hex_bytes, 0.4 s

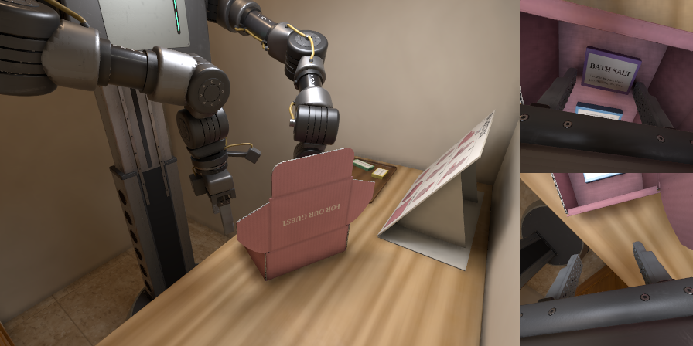R -91 354 504, 8 100 4, 41 0 -91, 70. L 100 461 569, 0 100 1, 39 1 -92, 77. Base. Camera 488, -1 45 90, 100 3 0

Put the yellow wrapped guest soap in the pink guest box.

8008008008008008005E38BD7DF4528008008004CF800800800
